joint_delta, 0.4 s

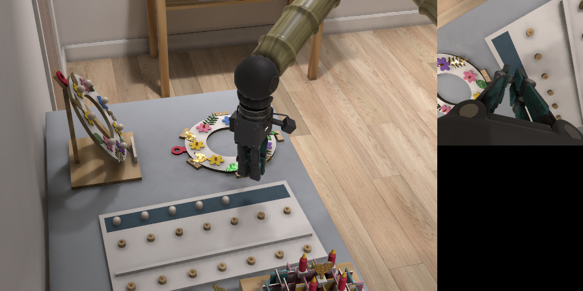R joints 127 46 52 118 109 71 -99, 648 -195 84, 0 0 -100, 35 94 0, 11. Torso joints 501. Camera 617 842 961, 8 -78 -62, -99 -11 1

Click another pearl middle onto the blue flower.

R522581474453493547385489
